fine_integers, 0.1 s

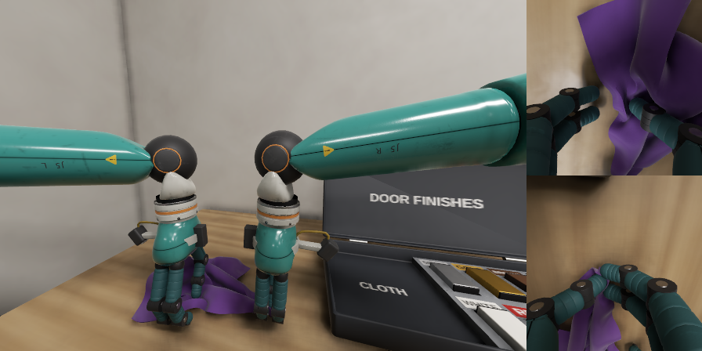R 437 33 24, 0 5 -100, -100 3 0, 0, tips 0 -16 143, 12 -5 144, -12 -4 144. L 441 171 20, 0 -5 -100, 100 -2 0, 29, tips 0 24 145, 12 -23 146, -12 -22 146. Base. Camera 200 13 266, 98 14 -14, 14 -99 0
43676,3318,2357,-21616,22311,626,0,0,-1625,14286,1151,-532,14362,-1151,-441,14386,44093,17126,1973,22156,21709,-519,2945,0,2400,14533,1152,-2273,14620,-1151,-2238,14603,0,0,0

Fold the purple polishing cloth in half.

43671,3348,2358,-21613,22315,625,0,0,780,13073,1152,-2289,13237,-1151,-2189,13315,44039,17123,2066,22154,21707,-525,3118,0,2532,14550,1152,-2407,14651,-1151,-2382,14628,5,0,0
